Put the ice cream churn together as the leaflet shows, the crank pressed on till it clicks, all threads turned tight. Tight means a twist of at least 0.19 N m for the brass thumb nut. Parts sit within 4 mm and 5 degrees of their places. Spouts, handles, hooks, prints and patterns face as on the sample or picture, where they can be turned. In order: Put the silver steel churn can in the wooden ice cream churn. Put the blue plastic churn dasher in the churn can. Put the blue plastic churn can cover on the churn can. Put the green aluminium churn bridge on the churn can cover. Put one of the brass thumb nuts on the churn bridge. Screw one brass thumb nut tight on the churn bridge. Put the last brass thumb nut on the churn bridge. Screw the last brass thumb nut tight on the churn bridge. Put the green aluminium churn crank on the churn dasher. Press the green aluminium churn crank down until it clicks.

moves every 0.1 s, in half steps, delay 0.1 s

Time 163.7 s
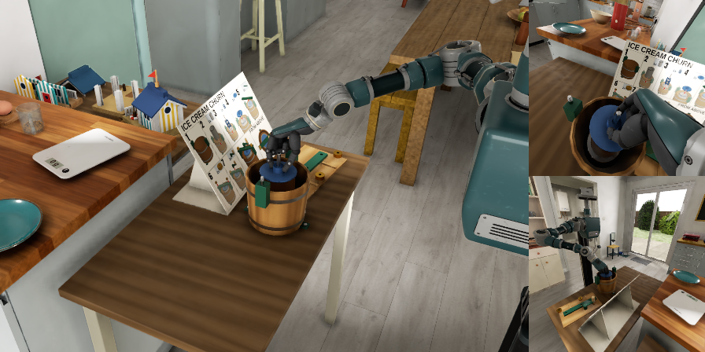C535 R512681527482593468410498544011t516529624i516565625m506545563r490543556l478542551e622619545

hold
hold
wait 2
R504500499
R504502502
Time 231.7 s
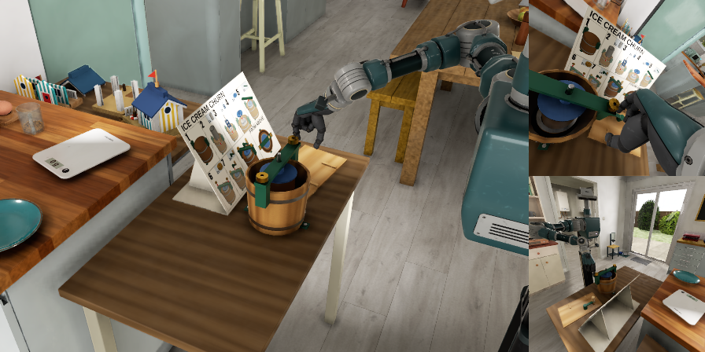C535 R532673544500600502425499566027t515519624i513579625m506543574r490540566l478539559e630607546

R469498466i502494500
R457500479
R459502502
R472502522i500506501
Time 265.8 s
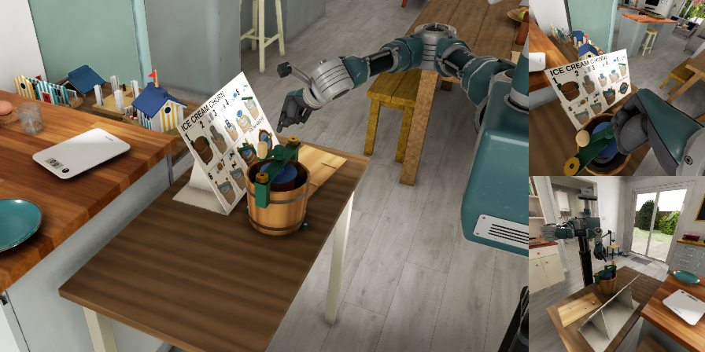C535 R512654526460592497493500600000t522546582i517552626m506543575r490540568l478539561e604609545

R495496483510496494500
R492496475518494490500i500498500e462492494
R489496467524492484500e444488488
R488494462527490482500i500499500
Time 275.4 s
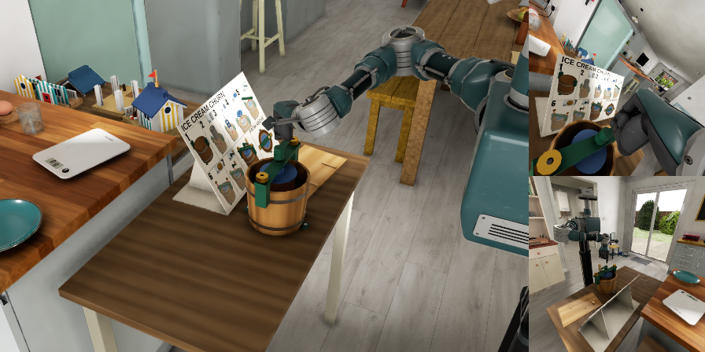C535 R511656525485591538471459586000t521544580i518544623m506544575r490540566l478539560e585610540

R501478499i499503501
R500488497
hold
hold
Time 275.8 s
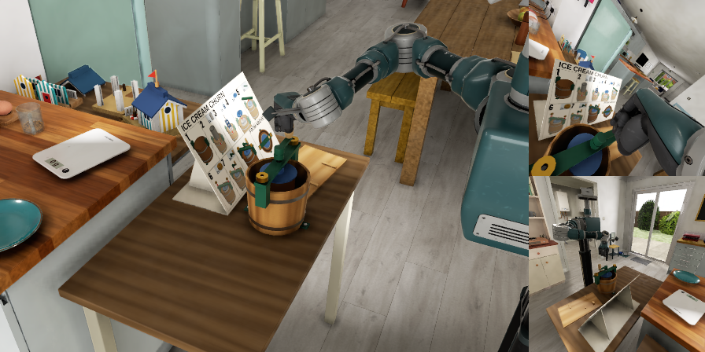C535 R511652525485591538471459586000t521544580i517547624m506544575r490540566l478539560e586608540

hold
R502490496
R504478499
R511456506
R522442518
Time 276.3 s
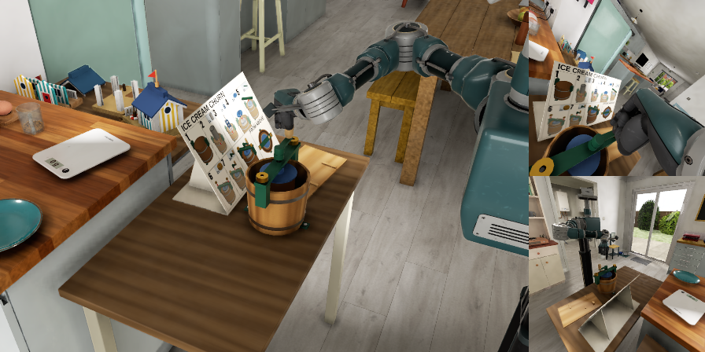C535 R511649525485591538471459586000t521544580i517547624m506544575r490540566l478539560e586607540

R541432534e563464519
R555432547
R557438549
R550450541
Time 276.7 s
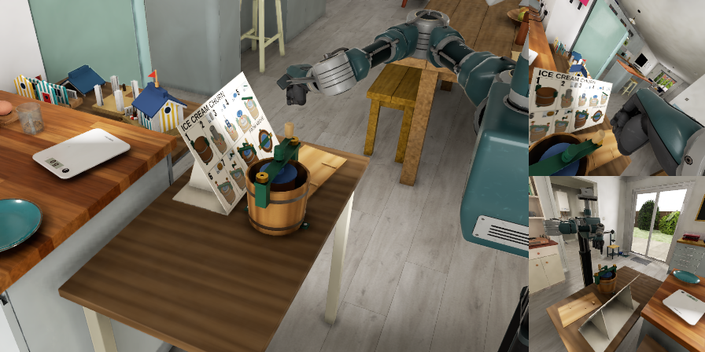C535 R521635535485591538471459587000t521544580i517547624m506544575r490540566l478539560e601600545

R532466527
R519478515
R510490505
hold
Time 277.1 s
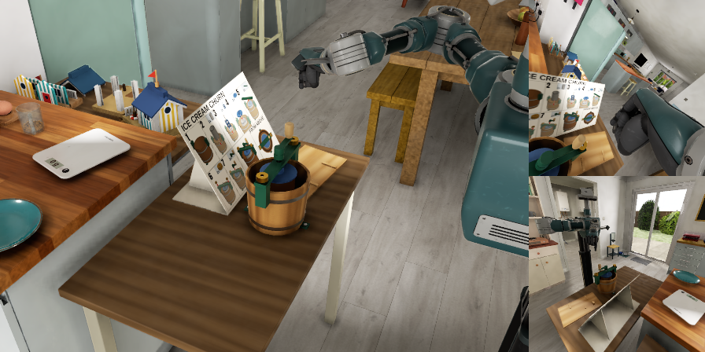C535 R526630539485591538471459587000t521544580i517547624m506544575r490540566l478539560e609599546

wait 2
Rt500500502i500504501
Rt499498518i498518504m500501511r500499505l500499501
Rt497481538i499537504m499509531r499501524l501497514
Rt495458540i503550500m498538546r498527550l499510538
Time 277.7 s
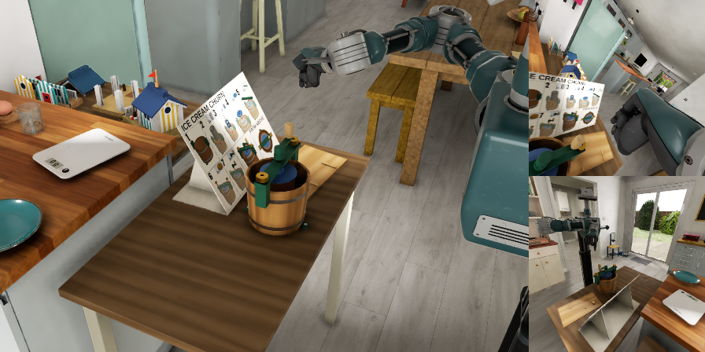C535 R526630539485591538471459587000t521544592i516557627m506543582r490539570l478538561e609599546

Rt495449523i503537498m498559536r498555548l495544545
Ri502525495m499551516r498563526l494565525
Rt499482498i502511497m500524501r500534506l497549504
Rm500509499r500516498l499525493
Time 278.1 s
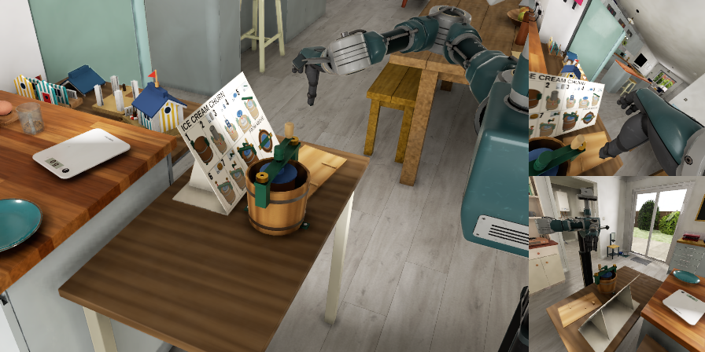C535 R526630539485591538471459587095t515492624i519603625m504602626r487597624l473590608e609599546

Rt500497499m500503500r500507498l499509496
Ri501500500l499504498
hold
hold
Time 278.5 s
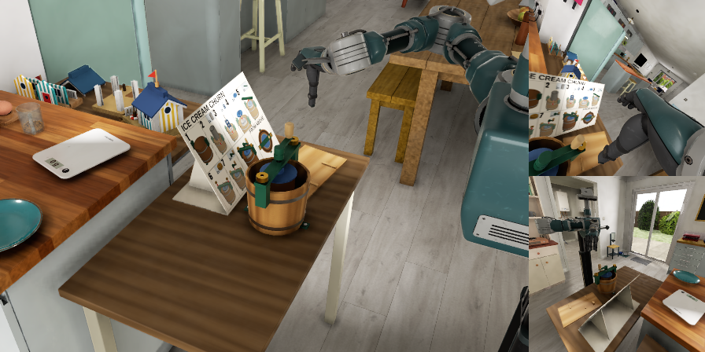C535 R526630539485591538471459587096t515488623i521606624m504606625r488607621l472604603e609599546

hold
hold
hold
hold
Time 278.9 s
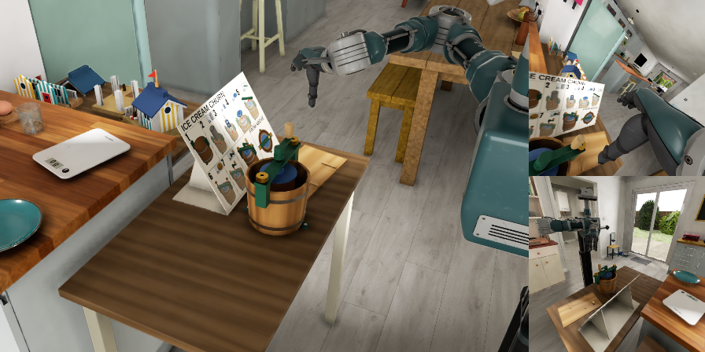C535 R526630539485591538471459587096t515488623i521606624m504606625r488607621l472604602e609599546

hold
hold
hold
hold
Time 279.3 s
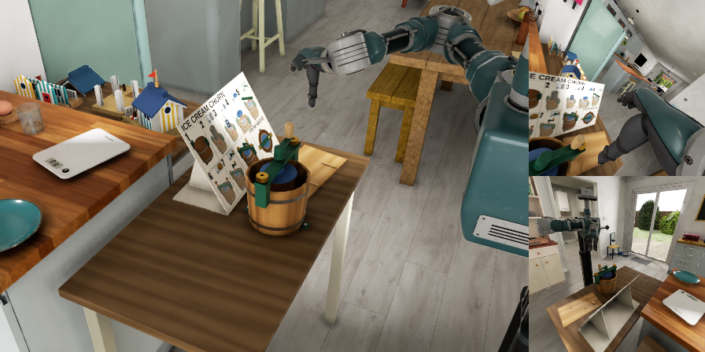C535 R526630539485591538471459587096t515488623i521606624m504606625r488607621l472604602e609599546

done
